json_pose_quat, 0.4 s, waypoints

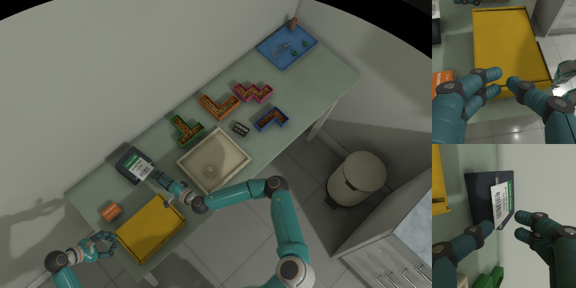R 670 -163 113, 93 16 -34, 33 5 94, 24, tips 0 -21 145, 12 20 147, -12 20 147. L 575 127 170, -13 -73 -67, -99 17 0, 5, tips 0 11 145, 12 -10 147, -12 -11 147. Base. Camera 162 94 1714, 26 -31 -91, -68 -73 5
{"right": {"position": [0.670, -0.163, 0.113], "rotation": [0.368, 0.529, 0.624, 0.443], "gripper": 0.024, "thumb": [0.000, -0.021, 0.145], "index": [0.012, 0.020, 0.147], "middle": [-0.012, 0.020, 0.147]}, "left": {"position": [0.575, 0.127, 0.170], "rotation": [0.311, 0.590, -0.699, 0.260], "gripper": 0.005, "thumb": [0.000, 0.011, 0.145], "index": [0.012, -0.010, 0.147], "middle": [-0.012, -0.011, 0.147]}, "base": [0.000, 0.000, 0.000]}

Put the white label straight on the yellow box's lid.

{"right": {"position": [0.709, -0.157, 0.082], "rotation": [0.368, 0.529, 0.624, 0.442], "gripper": 0.018, "thumb": [0.000, -0.018, 0.145], "index": [0.012, 0.018, 0.146], "middle": [-0.012, 0.017, 0.146]}, "left": {"middle": [-0.012, -0.011, 0.146]}}
